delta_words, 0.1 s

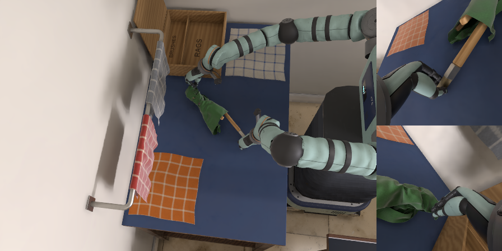R -91 1299 723, 0 100 0, -100 0 -5, 0, tips 10 33 106, 19 38 104, 5 45 107. L 120 1342 476, 21 94 27, 86 -31 40, 5, tips 11 -29 104, 16 -48 105, 2 -46 104. Base. Camera 1364, -8 92 38, 100 9 0

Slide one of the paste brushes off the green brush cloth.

R right 0t505525491i497489494m500490495 L left 2 near 13 cw 4 close 5t499480492i500510496m502509495 B500500500
